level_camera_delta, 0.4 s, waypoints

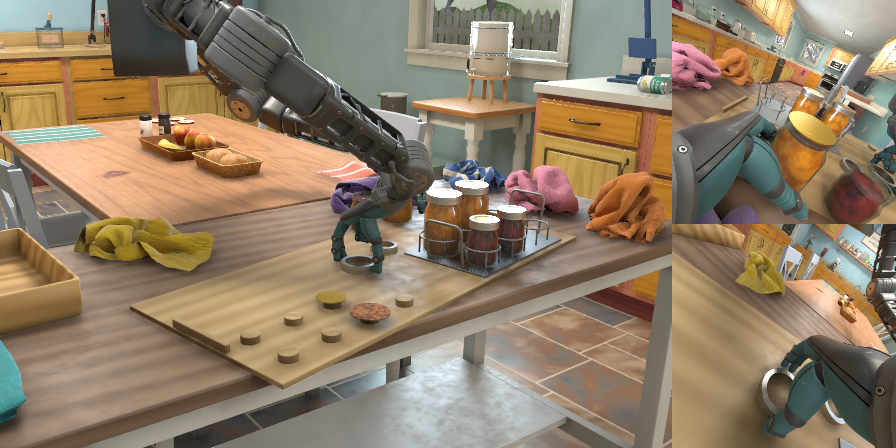R 45 471 1281, -1 100 0, -71 -1 70, 80, tips 15 -1 124, 24 94 125, 6 94 126, -10 40 66. L 142 441 1595, -21 55 -81, -97 1 26, 96, tips 15 9 124, 21 -102 125, 4 -102 126, -12 -103 122. Base. Camera 496, 0 30 95, 100 -1 0

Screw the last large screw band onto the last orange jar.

R500499500500500500501t500500500i500500500m500501500r500500500 L500502498500500500499t500500500i500500500m500500500r500500500 B500500500
